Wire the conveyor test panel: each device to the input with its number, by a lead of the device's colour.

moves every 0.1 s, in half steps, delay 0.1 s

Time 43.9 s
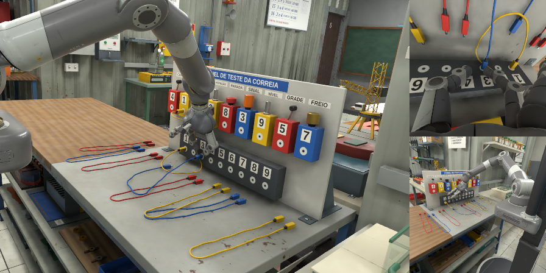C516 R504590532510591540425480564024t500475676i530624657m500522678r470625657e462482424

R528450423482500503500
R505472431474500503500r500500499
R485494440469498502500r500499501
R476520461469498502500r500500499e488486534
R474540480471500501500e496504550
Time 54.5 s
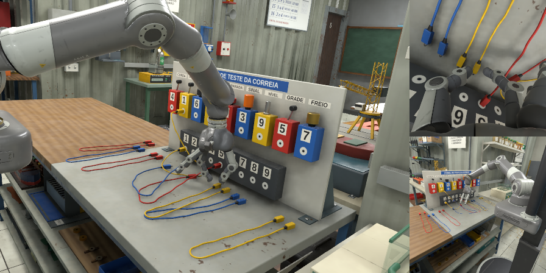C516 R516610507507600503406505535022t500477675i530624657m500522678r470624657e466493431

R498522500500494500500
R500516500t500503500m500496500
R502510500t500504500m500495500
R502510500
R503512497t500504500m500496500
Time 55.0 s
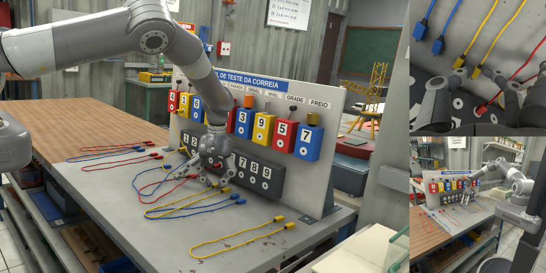C516 R515614508506600504404505529017t500479675i530624657m500519677r470624657e467496432

Rt500499501
R505514497t500505498i500499501m500492497r500499501
R505514497500500498500t500517492i500495504m500474488r500496503
R503512497t500528486i500493506m500460478r500494505
R499504496t500529485i500492506m500458475r500492506
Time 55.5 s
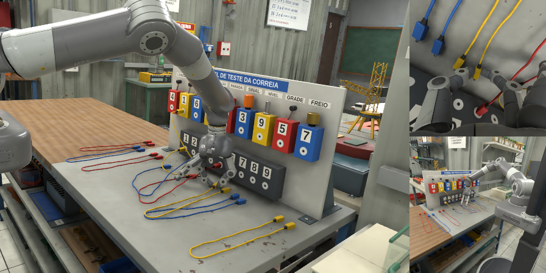C516 R516614507506600504404505529009t500482674i530623658m500515676r470623658e467496432

R491482490i500492506r500492506
R482454486i500492506r500492506
R469424485i500492505r500492505
R457408484502502500500i500492505r500492505e472430462
R445410493506506500500i500492505r500492505
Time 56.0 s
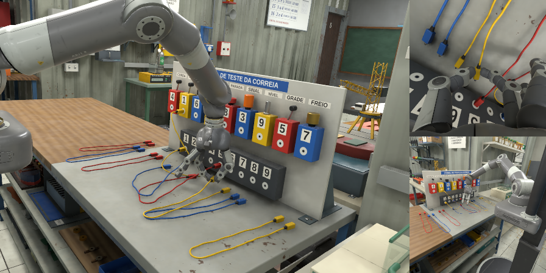C516 R511603504507600504404506529007t500484674i530609668m500514676r470610667e462483425

R432420501508510500500i500492505r500494504
R419436514508512500500i500492504r500494504
R409450525509514502500i500492504r500493504
R408464534511516501500i500494503r500493504
R409472540513516501500r500494503e465460501
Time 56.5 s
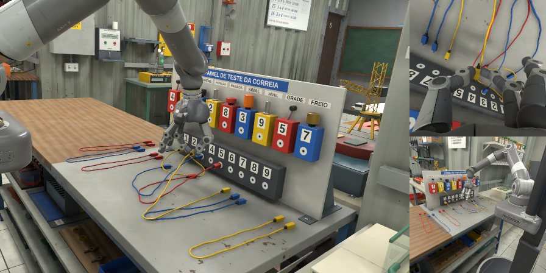C516 R490584508509599512408504540007t500484674i530597675m500514676r470600674e451465420

R407478548513516501500e469468510
R411488556512516499500e473472523
R421504563514514498500
R439522569515514500500
R478546566513514501500
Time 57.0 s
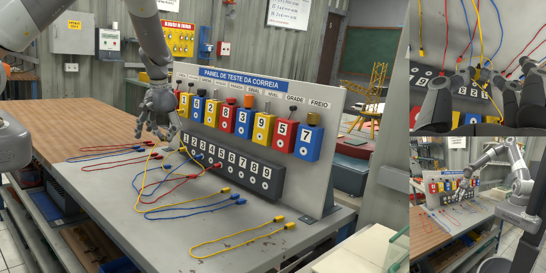C516 R468581522513597521415500552007t500484674i530595676m500514676r470595676e444459426

R513566561512514499500
R543570555510512499500
R561564553510512499500
R572556554508508498500e541570539
R575546557506504499500
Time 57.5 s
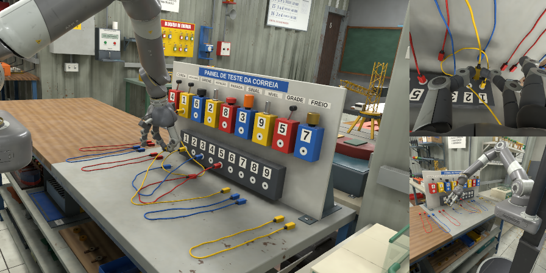C516 R474598540517594529423494563007t500484674i530595676m500514676r470595676e453474444

R564534550504504499500
R548522535
R527508518t500528485m500458474
hold
R502500500
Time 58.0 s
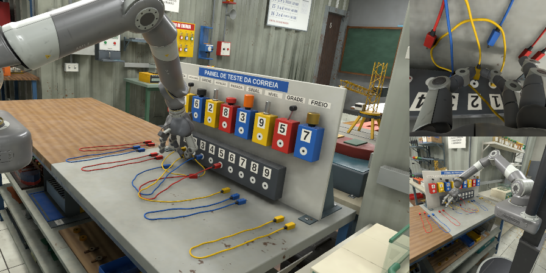C516 R486605551517594531424493565007t500484674i530595676m500514676r470595676e457484450

hold
hold
hold
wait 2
R505500503
R508500506
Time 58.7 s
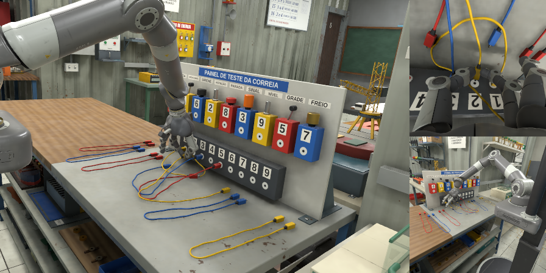C516 R486605550518593531424493565007t500484674i530595676m500514676r470595676e457484450

R508500508
R508500508
R508500508
R510500508
R508496506
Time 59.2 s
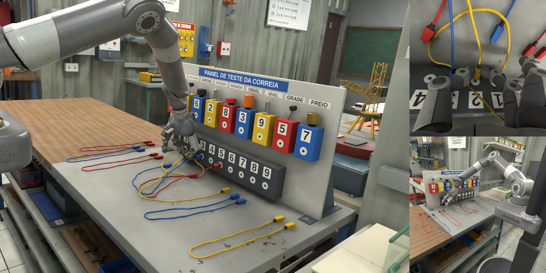C516 R489605553518593531424493565007t500484674i530595676m500514676r470595676e458487451

R507490504
R509486504
R509486504
R512488507
R517492508
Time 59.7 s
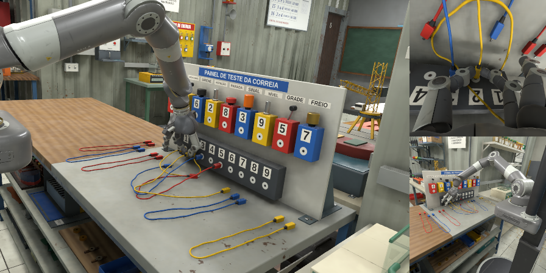C516 R489604553517594530424493565007t500484674i530595676m500514676r470595676e458486451

R515498511
R517500516
R516498514
R516498513
hold
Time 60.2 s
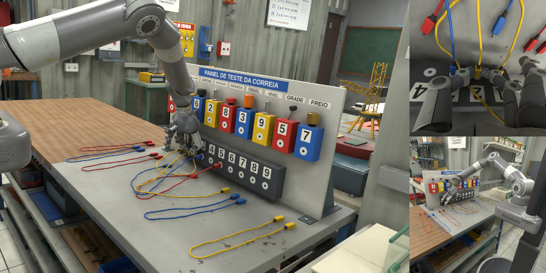C516 R491603554517594530424493564007t500484673i530595676m500514676r470596676e458488451

R516498513
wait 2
R508500506t500525488i500503499m500462478r500501499
R500500500t500512495i500514492m500478490r500513493
R500500500t500497501i500520488m500499500r500517491
Rt500492502i500521487m500507502r500522486
Rt500491502i500518487m500508502r500520485
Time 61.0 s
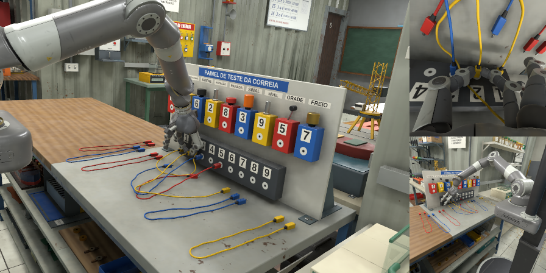C516 R491603554518593531424493564010t500482674i530611667m500516676r470610668e458486451

R502500500t500492502m500508502r500517485
R500498498t500493502m500503501r500512489
R501494496t500494502i500503497
R502476485m500499500r500505495
R506452474t500495501i500503497r500501498e499472463
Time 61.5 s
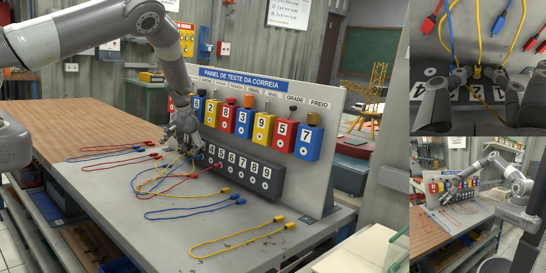C516 R491602554518593531424493564024t500476676i530622659m500523678r470630652e457484449

R516430459r500499500
R525422446i500504496r500499501
R531420443t500499500
R536426437497500503500r500503497
R542440429493500504500r500501498
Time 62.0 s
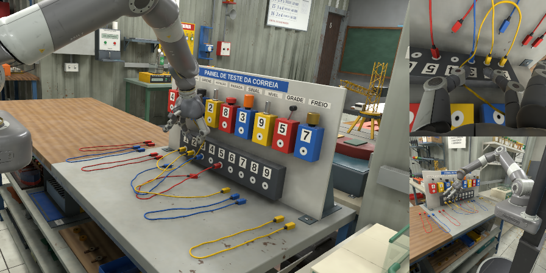C516 R496582540518593531424494564026t500473677i530622659m500522678r470627655e455473434

R544458423487500505500t500501500
R543486417483500506500t500503500e506500466
R544510412481502507500
R546530414480502509500r500504496
R545540418479502507500r500504496
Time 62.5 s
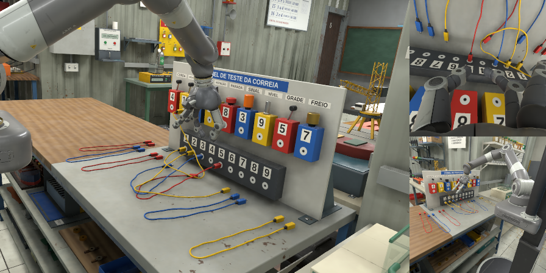C516 R508577517514598518424499565024t500475676i530622659m500522678r470623659e456473425

R542554429479502507500
R540566440481500507500r500503497
R539580457486500503500e530554513
R531588476490502501500e531560515
R522576490e523550517
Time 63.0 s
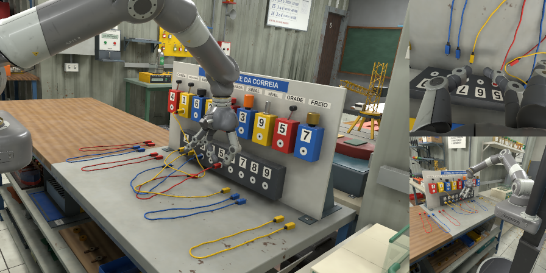C516 R519596500507600502425504566024t500475676i530622659m500522678r470623659e463485427

R515554500
R506528500
R502508500
hold
hold
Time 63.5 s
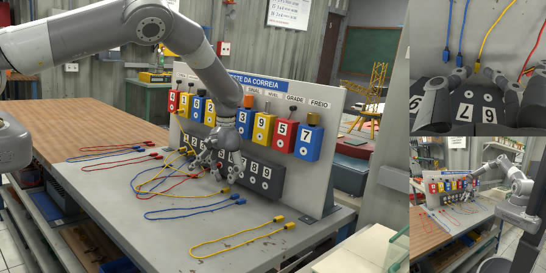C516 R522606500508600500425506566024t500475676i530622659m500522678r470623659e465490429

R500512500500490500500
R500524500500482500500
R500534500500482500500
R500534500500486500500
R500526500
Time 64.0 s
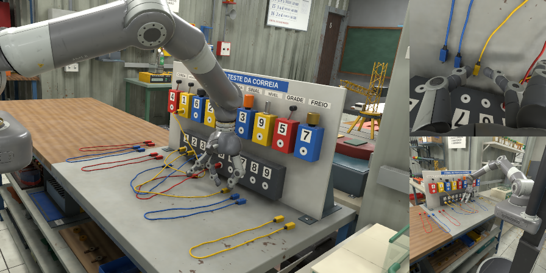C516 R522612500508600501418506557024t500475676i530622659m500522678r470623659e467494429

R500516500t500506500i500503497m500495500r500502498
R500510500
R501512498500500500500t500507499m500495500
R503512497t500507499i500503497m500496500
R505514495t500506500m500496501
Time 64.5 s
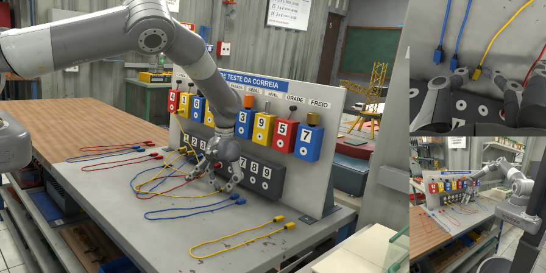C516 R522614500507600502417505555015t500481676i530621660m500519678r470622660e467495430

Rt500506498i500503497m500492498r500502498
Rt500518491i500500499m500473488r500499500
Rt500529484i500497503m500456475r500496503
R501508496t500531482i500494504m500453471r500494505
R496486493i500494504m500454472r500494504
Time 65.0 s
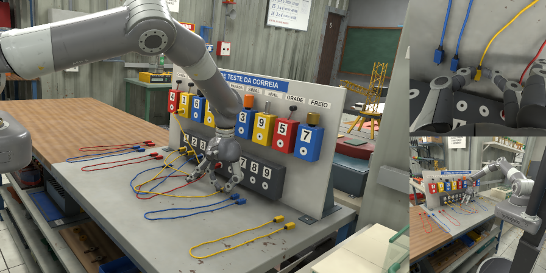C516 R522614500507600502417505555007t500486675i530617664m500517676r470616665e468496429

R491458488i500493505r500495503
R483426490502500500500i500492505r500496503
R479414491i500492505r500492505e478444471
R486446493i500493504r500493504
R496484499i500493504r500497502
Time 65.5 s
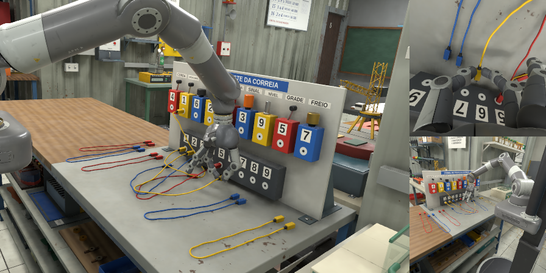C516 R519599497508600503417505555007t500486675i530605671m500517676r470606671e463484424

Ri500494503r500497502
hold
R500500498i500497501r500499500
R500494498i500497501
R489458497506502500500i500496501r500499500
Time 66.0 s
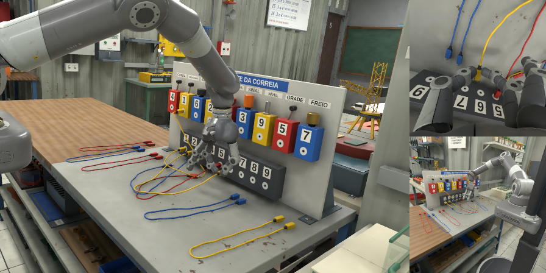C516 R518598497507600502417505555007t500486675i530598675m500517676r470602673e463484424

R477420498515506500500r500496502
R466406505519506501500
R459414519521506501500r500496502
R456426536521508501500e471462460
R450432548521508503500
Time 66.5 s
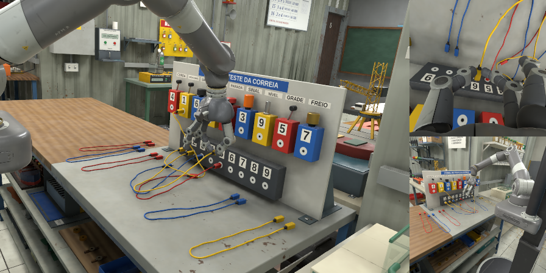C516 R510578500508598517420496560007t500486675i530594676m500517676r470598675e454469412

R451440558523506502500r500498501
R453450566523506502500
R455462575521506503500
R463472582517506502500
R480492584513504501500
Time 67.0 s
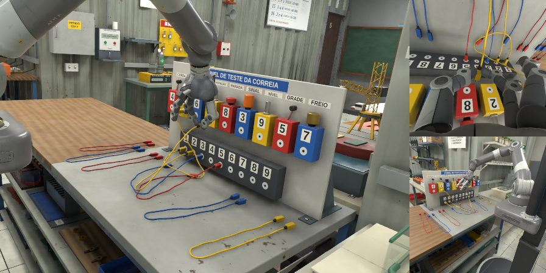C516 R498564517509593535424484563007t500486675i530594676m500517676r470597676e450465410

R498512581508500500500
R513528561
R520530536502500500500
R514518515
hold
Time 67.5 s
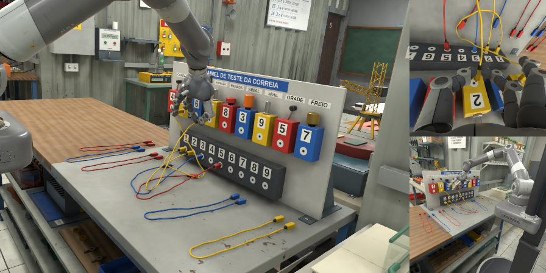C516 R498567535509591540425479563007t500486675i530594676m500517676r470596676e455471422

hold
hold
R504502501
R507502504
R510502506
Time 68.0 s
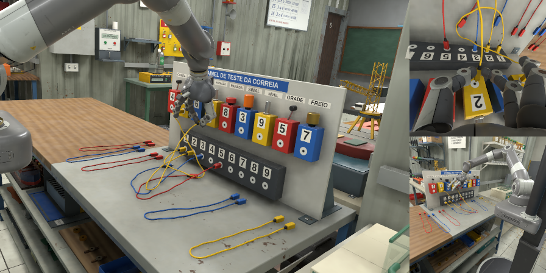C516 R499568536509591540425479563007t500486675i530594676m500517676r470596676e456472423

R510500506
R510500508
R510498508
R508494506
R507488504
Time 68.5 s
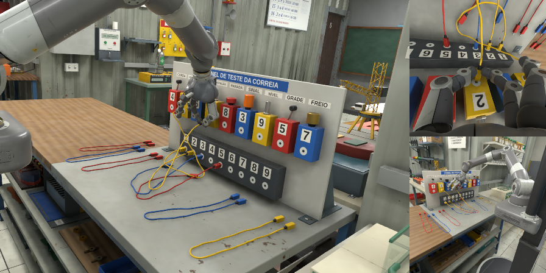C516 R501568537509591540425479563007t500487674i530594676m500517676r470596676e456473425

R509486504
R509486504
R512488507
R513492511e505508503
R518494514
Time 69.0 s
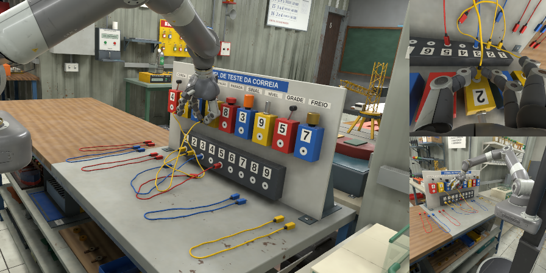C516 R502566538508591540425479563007t500487674i530594676m500517676r470596676e457474425

R523496517
R515500517
hold
R516498513
hold
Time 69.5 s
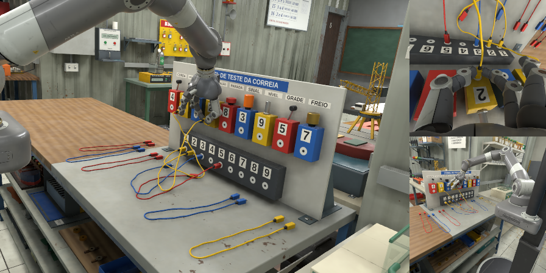C516 R504566539508591540425479563007t500487674i530594676m500517676r470596676e458475426

hold
R506500507t500515493m500474489
R500500500t500501500m500499500
Rt500499500m500501500
Rt500498500m500502500
Rt500497499m500502499
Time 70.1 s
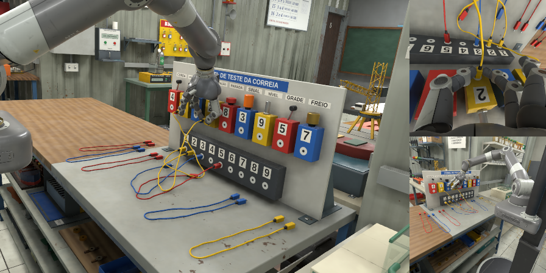C516 R504566539509591540425479563012t500485675i530594676m500520677r470596676e457474425

R500498500t500496500i500502499r500502499
R500498498
R499494494t500498500
R500474484
R502452468
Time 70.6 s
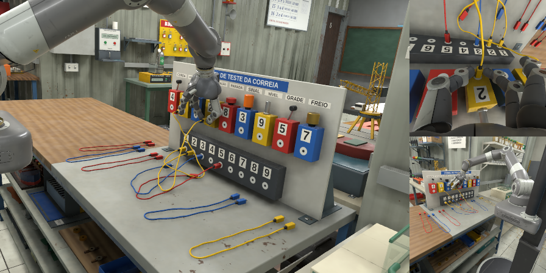C516 R504563537509591540425479563017t500481674i530596675m500522677r470598675e456473423

R507438447t500498500i500506498r500505497
R514438433498500500500t500496501i500517491m500499501r500515491
R528464423492496500500t500496501i500520488m500500501r500516490
R537500420485494500500t500496501i500518488m500500501r500516489e500502469
R547536426484494500500i500512491r500513490
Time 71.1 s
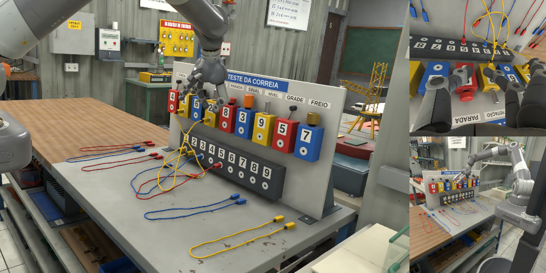C516 R509552518509593536423484562021t500478675i530616664m500522678r470615665e452467412

R549560434480492501500i500508494
R546572439477490500500r500505495
R545574443477490498500r500503498
R542576446477492498500i500501499
R539582449477492498500
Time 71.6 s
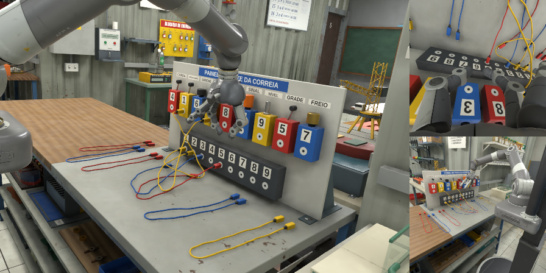C516 R521569502507598519418494558022t500476675i530624658m500522678r470624657e457473414

R532588457479492499500
R526590463481492499500e526546522
R517596471485494498500e527550516
R511596479491498498500
R506580484496500499500
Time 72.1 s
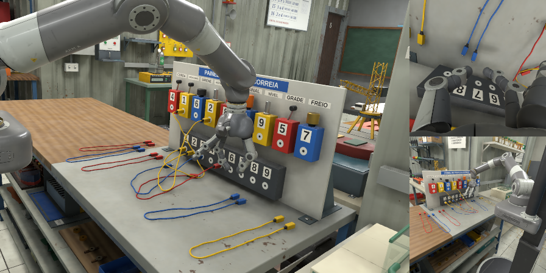C516 R528598490507600502415504552022t500476675i530625657m500522678r470625657e465488420

R502556491
R501530496
hold
hold
hold
hold
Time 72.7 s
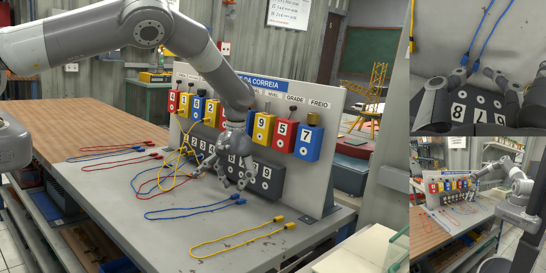C516 R529606489507600502415505552022t500476675i530625657m500522678r470624657e467492421

R500514500
R502530500
R502536500500502500500
R502530500
R500522500
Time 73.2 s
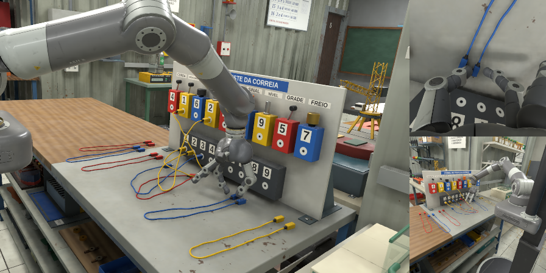C516 R529612489507600502415505553022t500476675i530625657m500522678r470624657e468495422

R500516500t500503500m500497500
R500510500t500504500m500496500
R500510500
Rt500504501m500497501
R503512497t500504500m500497501
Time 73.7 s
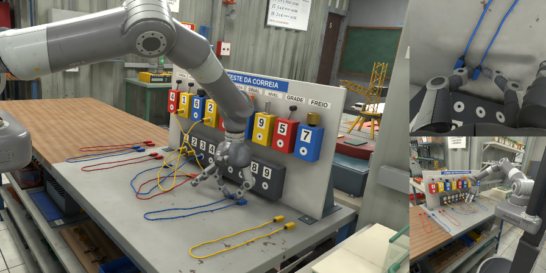C516 R529614489507600502415505553015t500480676i530625657m500519677r470624657e469497422

Rt500504500
R503514497t500505498i500499501m500493498r500499501
Rt500517493i500495504m500475489r500496503
R501508496t500527486i500493506m500459477r500493506
R495486495t500529484i500492506m500457474r500493506
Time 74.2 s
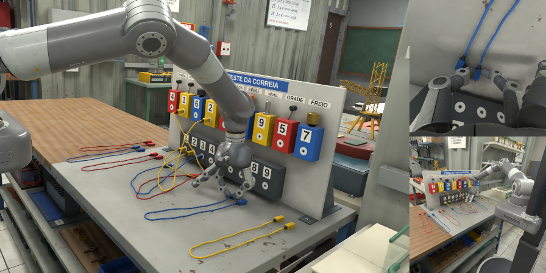C516 R530614489507600502415505553008t500484675i530620660m500515676r470621660e469497422

R488458493t500529484i500492506m500457474r500492506
R485424489504502499500i500492506r500492506e481450468
R482410486508504500500i500492505r500492506e477444452
R484420487517506502500i500492505r500492505
R486440493526510504500i500492505
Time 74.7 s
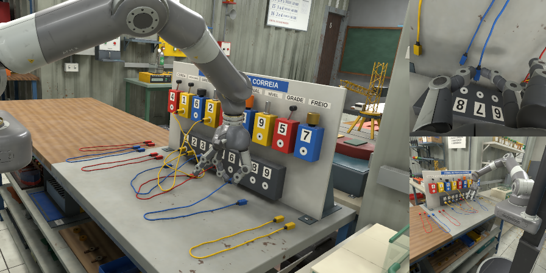C516 R525596486508599509417502555007t500485674i530608669m500515676r470609670e463484412

R486458503528510503500i500492505r500497502
R486474518525510502500i500492505r500495503
R489498532527510501500
R496522540530510503500r500498501
R513548542523510502500i500499500r500499500
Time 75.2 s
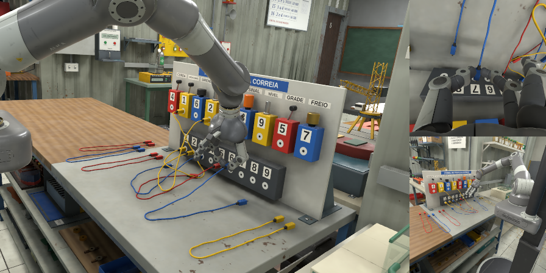C516 R523591492508595531422487561007t500485674i530599675m500515676r470602674e461483401

R525566541517508502500
R527562534i500499500r500498501
R522546523504500499500i500498501r500496502
R513524511
hold
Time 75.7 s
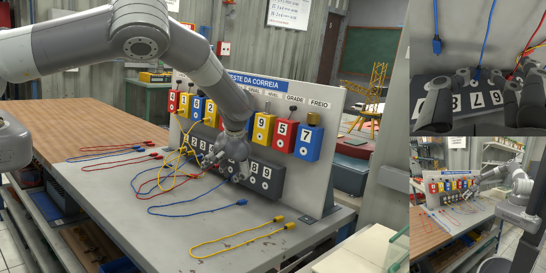C516 R528605501508591540425479563007t500485674i530597676m500515676r470599675e468497403

hold
Ri500499500m500457473r500498500
hold
R502500501i500499500r500498501
R505500503
R506502507
